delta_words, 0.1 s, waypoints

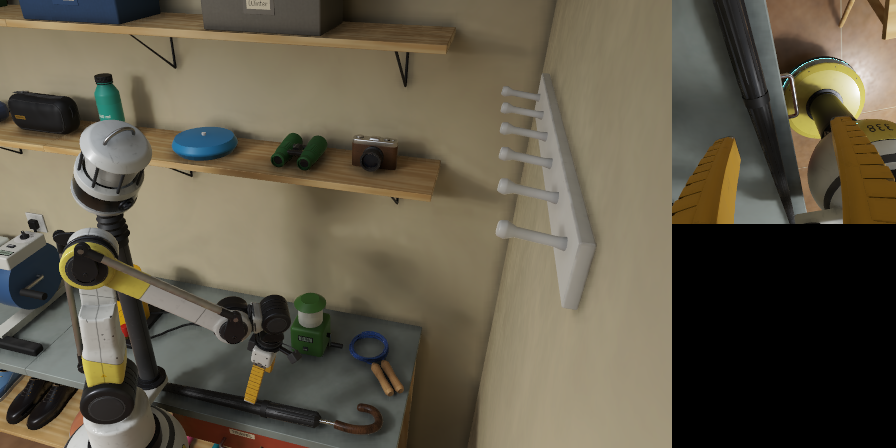R -203 1072 986, -22 97 5, -27 -1 -96, 90. Camera 1245, 0 50 86, 100 0 0

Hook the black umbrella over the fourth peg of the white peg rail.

R left 3 down 76 away 41 tipright 3 close 1
